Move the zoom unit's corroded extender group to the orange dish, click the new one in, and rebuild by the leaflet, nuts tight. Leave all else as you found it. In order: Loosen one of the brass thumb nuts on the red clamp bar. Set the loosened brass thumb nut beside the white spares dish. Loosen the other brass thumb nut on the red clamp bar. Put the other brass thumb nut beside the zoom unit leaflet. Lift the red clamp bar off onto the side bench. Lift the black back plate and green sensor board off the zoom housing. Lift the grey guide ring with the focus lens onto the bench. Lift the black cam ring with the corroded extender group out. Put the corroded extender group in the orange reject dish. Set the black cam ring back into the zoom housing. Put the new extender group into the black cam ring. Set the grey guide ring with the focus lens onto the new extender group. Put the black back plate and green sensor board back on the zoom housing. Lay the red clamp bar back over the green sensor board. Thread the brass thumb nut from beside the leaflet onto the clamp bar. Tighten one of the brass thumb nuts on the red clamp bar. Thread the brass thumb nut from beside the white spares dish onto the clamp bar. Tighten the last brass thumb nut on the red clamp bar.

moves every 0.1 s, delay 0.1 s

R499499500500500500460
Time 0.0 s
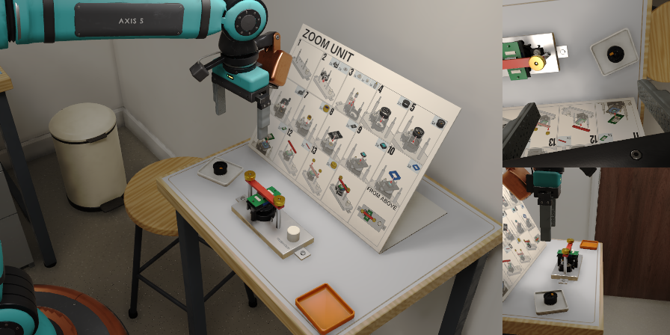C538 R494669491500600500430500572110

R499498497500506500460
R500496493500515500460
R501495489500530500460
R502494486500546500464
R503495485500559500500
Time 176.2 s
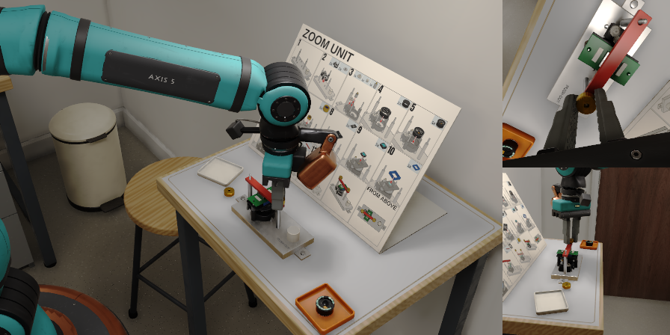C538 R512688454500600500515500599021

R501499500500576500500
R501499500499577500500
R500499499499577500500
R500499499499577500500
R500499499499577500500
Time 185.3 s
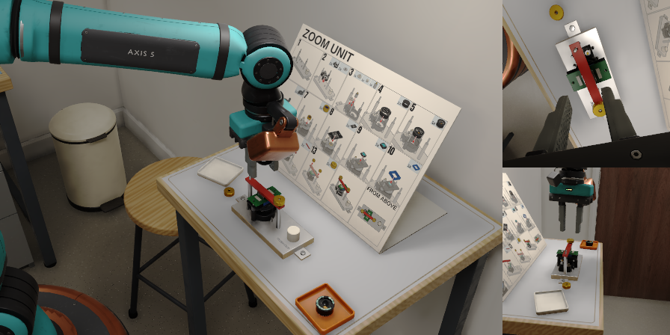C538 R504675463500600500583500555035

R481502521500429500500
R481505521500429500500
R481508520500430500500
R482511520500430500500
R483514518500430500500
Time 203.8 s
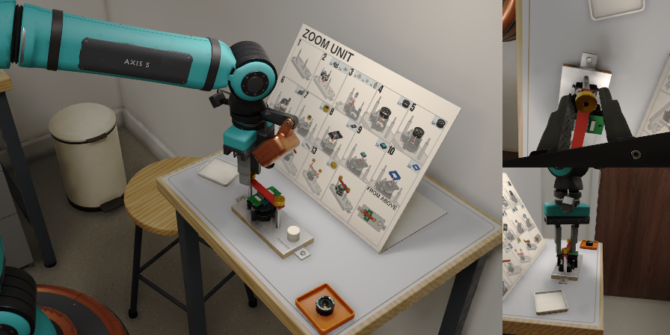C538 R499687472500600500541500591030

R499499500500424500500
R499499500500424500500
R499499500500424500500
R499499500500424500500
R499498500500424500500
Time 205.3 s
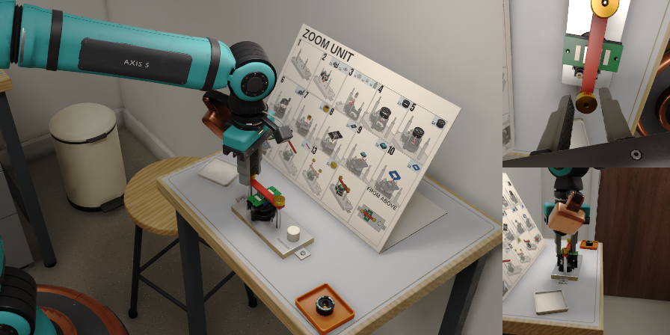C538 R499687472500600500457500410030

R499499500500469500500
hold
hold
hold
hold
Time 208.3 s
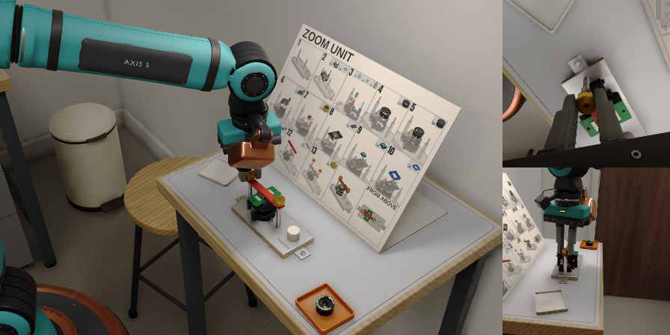C538 R499688472500600500595500531021

R500499499500576500500
R499499499500576500500
R499499499500572500500
R499499499500553500500
R499499499500531500500
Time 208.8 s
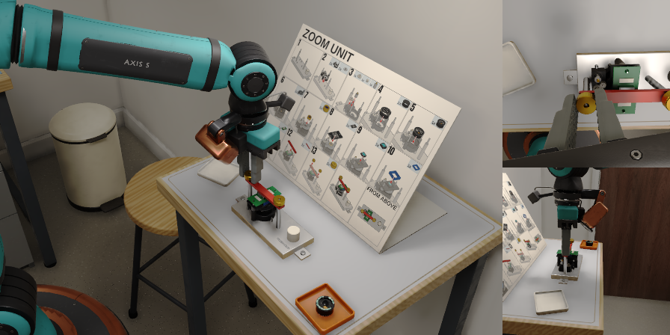C538 R499688472500600500568500426021

hold
hold
hold
hold
R499499499500476500510
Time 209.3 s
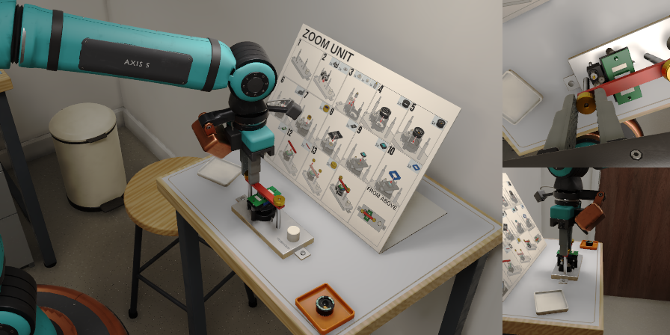C538 R499688472500600500545500411021

R499499499500453500509
R499499500500435500500
R499498500500428500500
R499498500499425500500
R499498500499424499500
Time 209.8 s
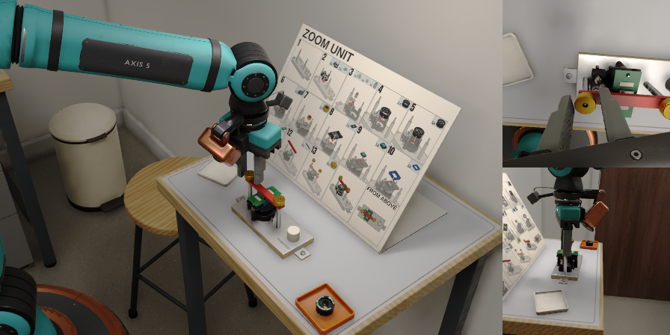C538 R499688472500600501587500450030

R499499500500424499500
R498499500500424500500
R498499500500424500500
R499499500500423500500
R499499500500423500500
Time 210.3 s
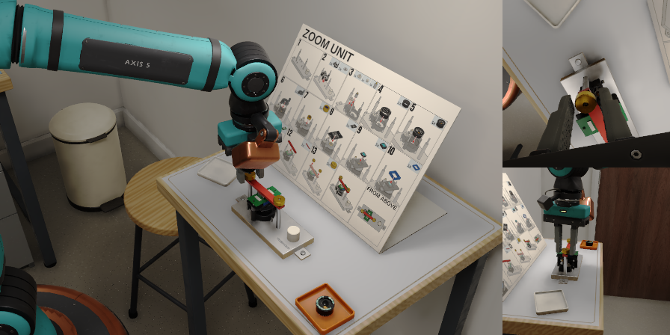C538 R499688472500600500587500549030

R499499500500424499500
R499499500500424499500
R499498500500424499500
R499498500500424500500
R499498500500424500500
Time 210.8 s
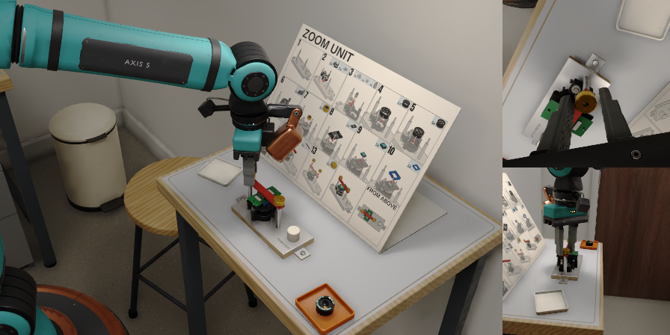C538 R499688472500600500501500600030

R499499500500424500500
R499499500500424500500
R499499499500424500500
R499499499500423500500
R499499500500423500500
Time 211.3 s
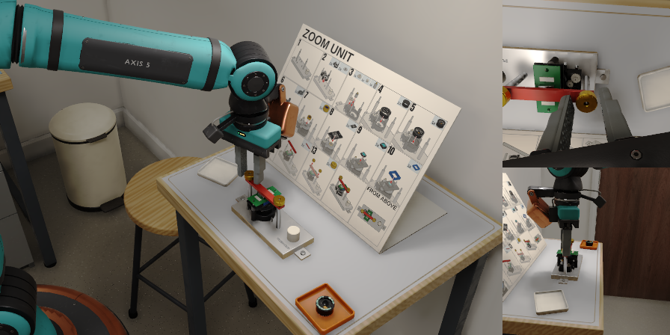C538 R499688472500600500414500551030

R499499500500424500500
R499499500500424500500
R498499500500424500500
R498498500500424500500
R499498500500424500500
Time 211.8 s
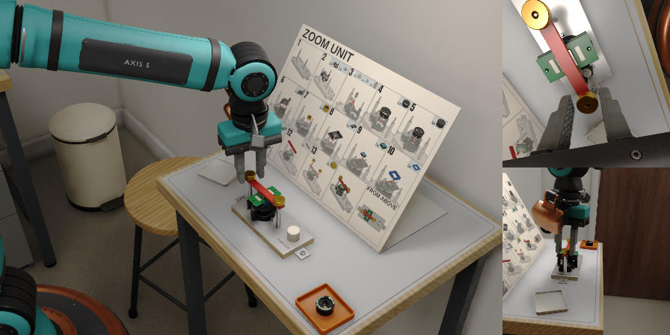C538 R499688472501600500413501452030

R499498500500424500500
R499499500499427500500
R499499500499447500500
R499499500499469500500
hold
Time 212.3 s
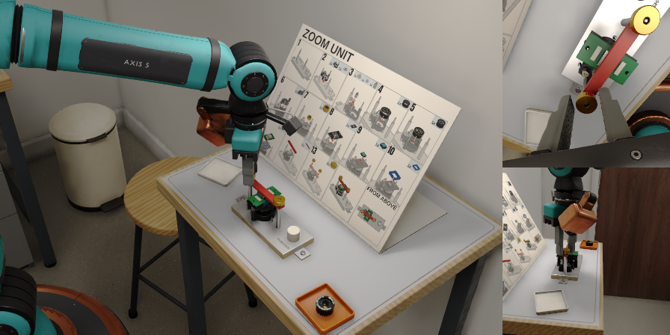C538 R499688472500600500492500400030

hold
hold
hold
R499499500500523500471
R499499500501546500500
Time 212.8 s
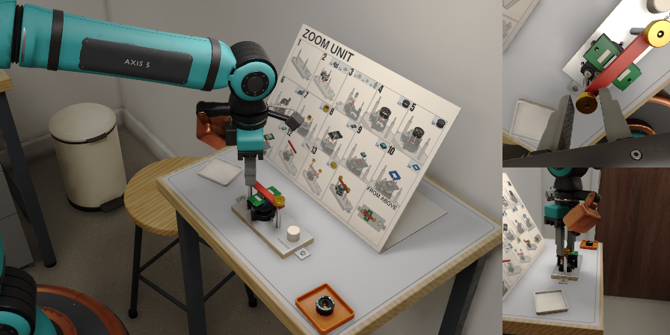C538 R499688472500600500503500400030

R499499500501565500500
R499499500501573500500
R499499500500575500500
R499499500500576500500
R499499500500576499500
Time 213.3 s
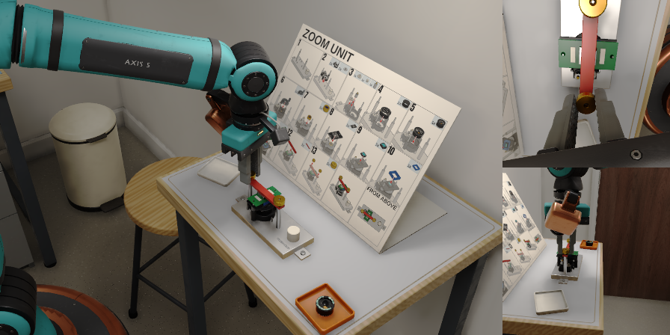C538 R499688472500600500440500420021

R499499500500576499500
R499499501500576499500
R499499501500576499500
R500499501500576499500
R500499501500577499500
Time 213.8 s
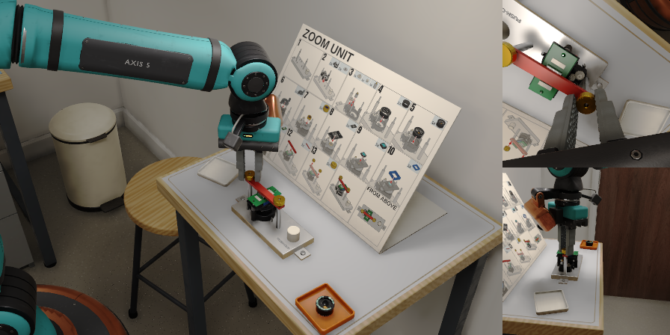C538 R499688472500600500402500522021

R500499501500577499500
R500499500500577499500
R500499500500576499500
R500499500500576499500
R500499500500576499500
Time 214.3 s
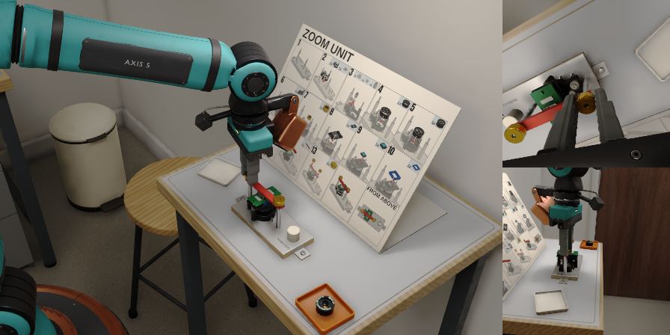C538 R499688472499600500470500595021

R500499500500576499500
R500499500500576499500
R500499500500576499500
R500499500500576500500
R500499499500576500500
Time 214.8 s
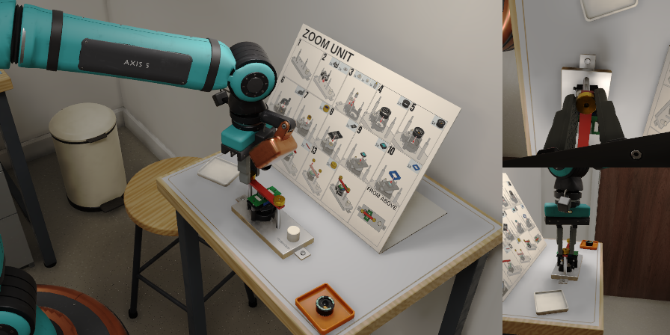C538 R499688472500600500567500574021

R500499499500577500500
R500499499500577500500
R500499499500577500500
R500499499500576500500
R499499499500576500500
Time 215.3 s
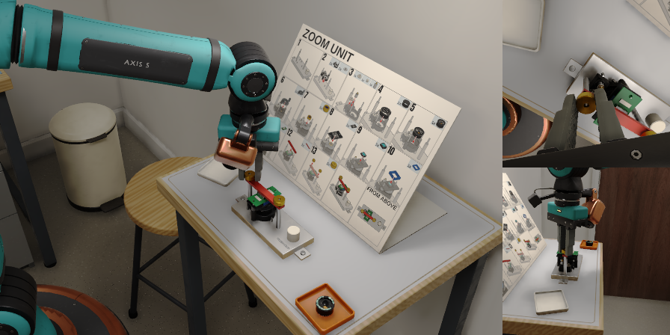C538 R499688472500600500598500479021

R499499499500572500500
R499499499500553500500
R499499499500531500500
hold
hold
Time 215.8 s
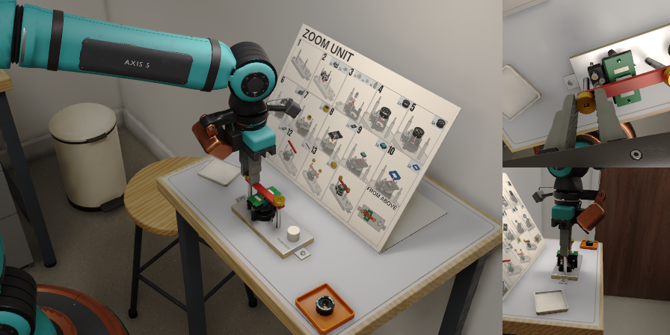C538 R499688472500600500552500414021

hold
hold
R499499500500477500510
R499499500500454500509
R499499500500436500500
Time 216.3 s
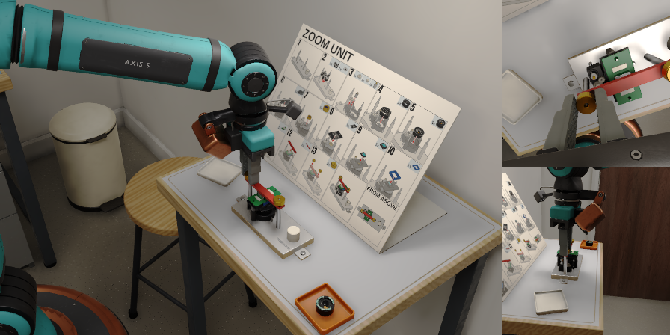C538 R499688472500600500549500413030

R499499500500429500500
R499499500500427500500
R499499500500426500500
R499498500500425499500
R499498500500425499500
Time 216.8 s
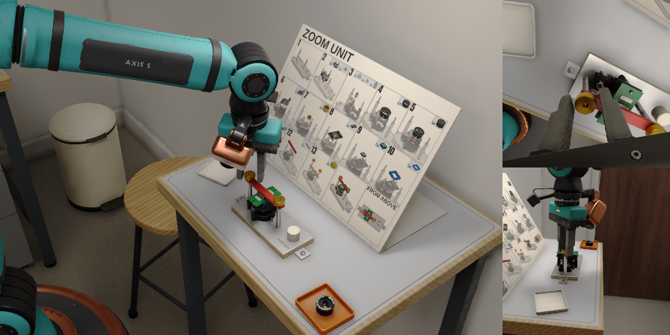C538 R499688472500600500599500487030

R499498499500425499500
R499499499500425500500
R499499500500425500500
R499499500500425500500
R498499500500426499500
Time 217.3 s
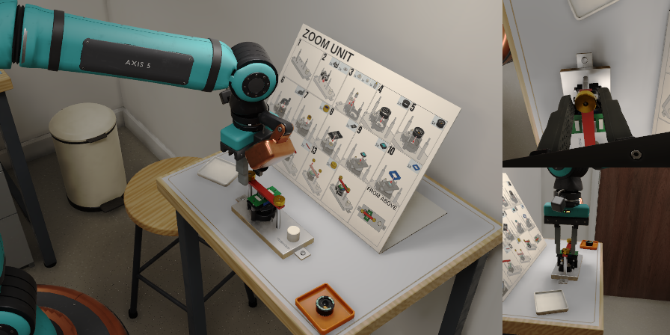C538 R499688472500600500562500578030

R498499500500426499500
R498499500500426499500
R499498500500425500500
R499498500500425500500
R499499500500425500500
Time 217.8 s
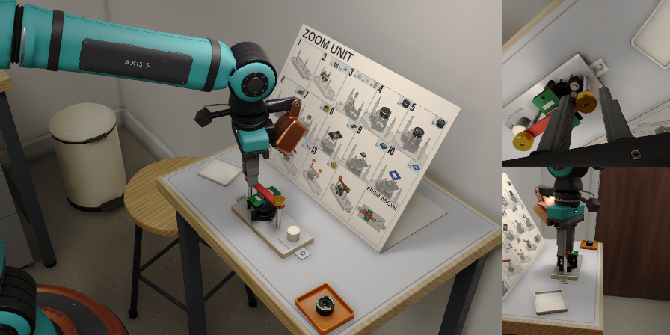C538 R499688472500600500466500594030

R499499500500425500500
R499499500500429500500
R499499500500448500500
R499499500500470500500
hold
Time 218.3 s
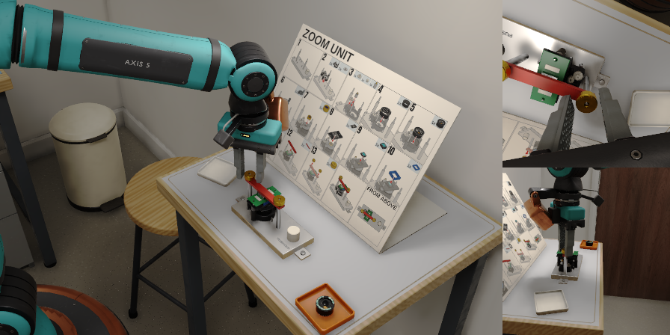C538 R499688472500600500405500532030

hold
hold
hold
R499498499500523500471
R499498499500546500500
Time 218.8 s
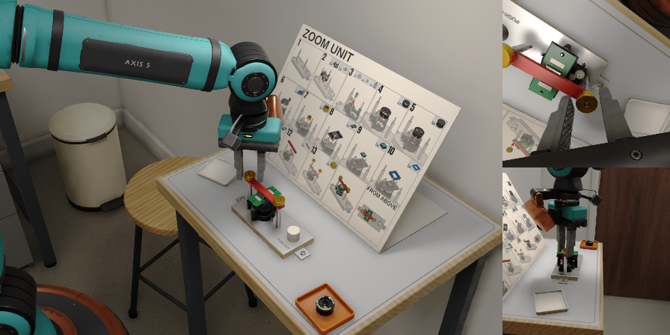C538 R499688472500600500401500515030

R499499500500564500500
R499499500500571500500
R499499500500574499500
R499499500500574499500
R499499500500574499500
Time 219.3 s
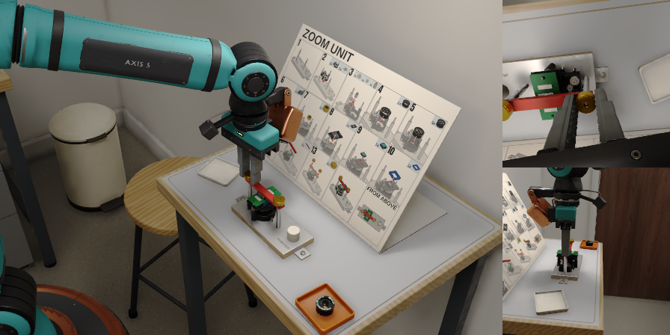C538 R499688472500600500439500579021

R499499500500574500500
R499499500500575500500
R499499500500575500500
R499499500500575500500
R499499500500575500500
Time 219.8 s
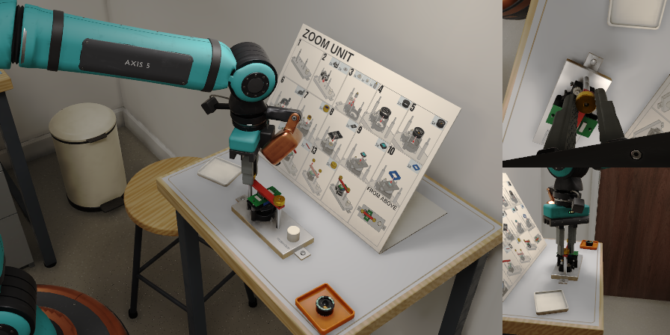C538 R499688472500600500526500597021

R499499500500575500500
R499499500500575500500
R499499500500575500500
R499499500500575500500
R500499500500575500500
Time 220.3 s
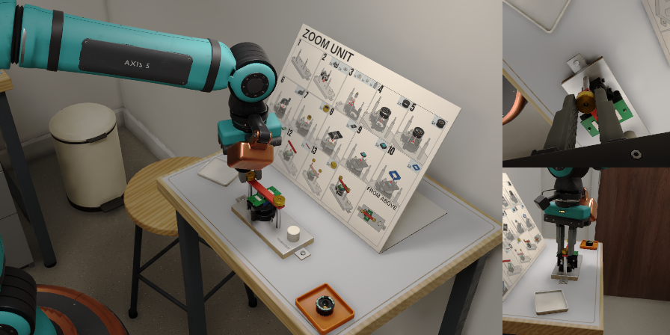C538 R499688472500600500598500518021

R499499500500493500500
hold
hold
hold
hold
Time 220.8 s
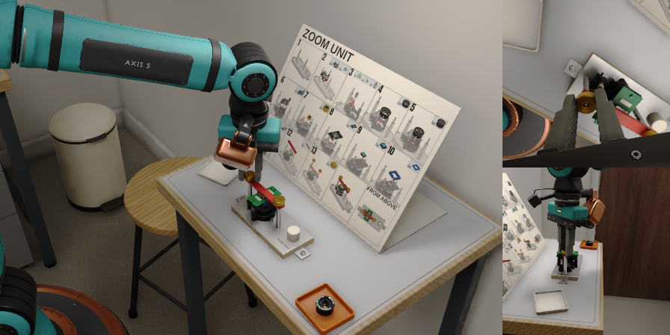C538 R499688472500600500600500494021

R499499499500515499500
R499499499500535499500
R499499499500552499500
R499499499500558499500
R499499500500561500500
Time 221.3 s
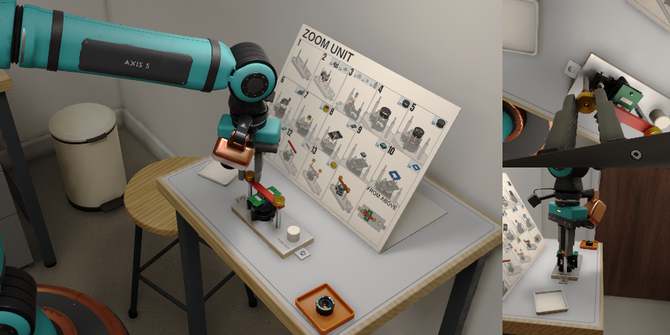C538 R499688472500600500598500482021

R499499500500559500500
R499499500500544500500
hold
hold
hold
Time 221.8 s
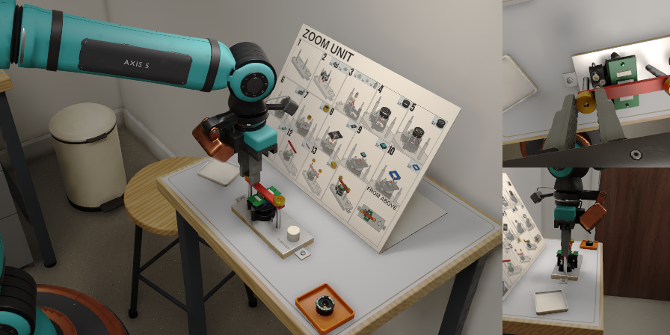C538 R499688472501600500562500422021

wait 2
R499499500500501500540
R499499500500501500540
R499499500500500500540
R499499500500500500540
R499499500500500500540
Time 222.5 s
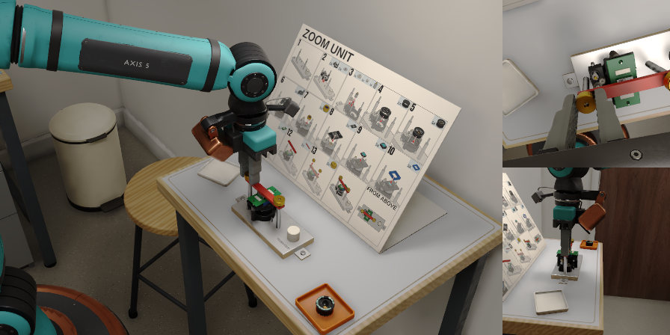C538 R499688472500600500557500418021

R499499499500500500540
R499498499500500500540
R499498500500500500540
R499499500500500499524
R499499500
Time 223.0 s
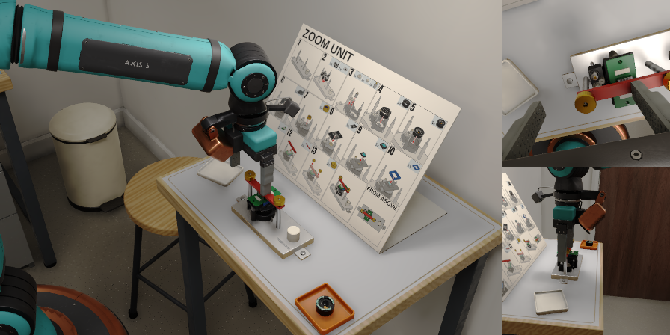C538 R499688472500600500557500418105

R498497499
R496490498
R492480495500501500500
R485467490500502500500
R479457486500503500500
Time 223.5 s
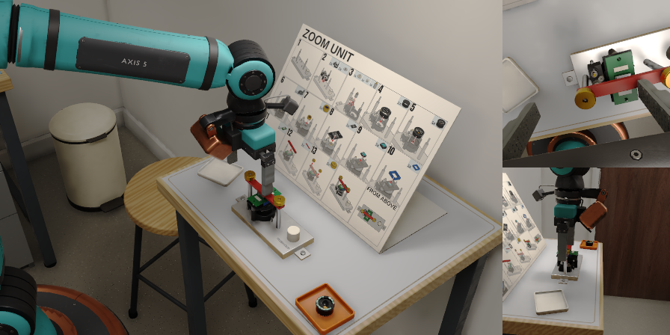C538 R499687472501600500557499418110

R474454483500503500500
R473456482500503500500
R476466484
R481476487
R488487492
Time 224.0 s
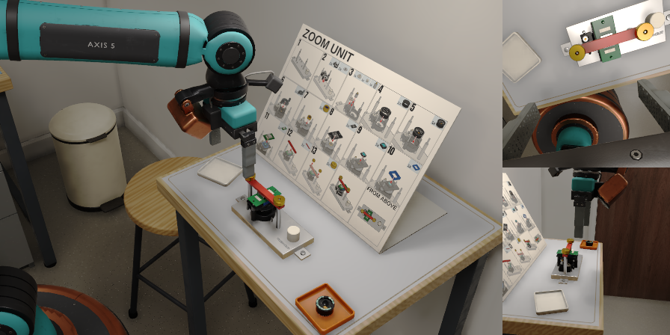C538 R490670465501600500554500416110

hold
hold
R498499499
hold
R498499499500501500500
hold
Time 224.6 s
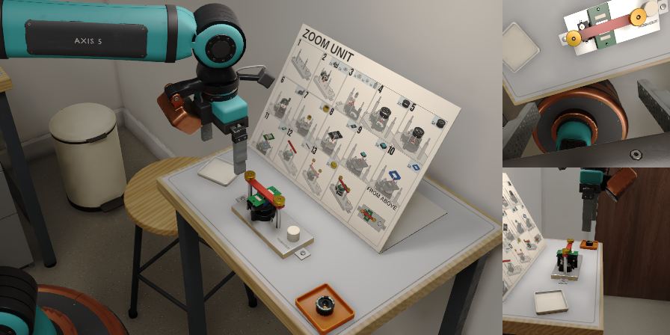C538 R487667463501600500554500416110

R499499500
R499499500500500500500
hold
hold
hold
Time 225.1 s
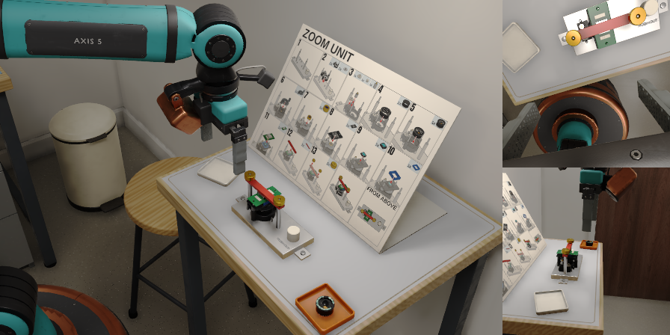C538 R487667463501600500553500415110

hold
hold
hold
hold
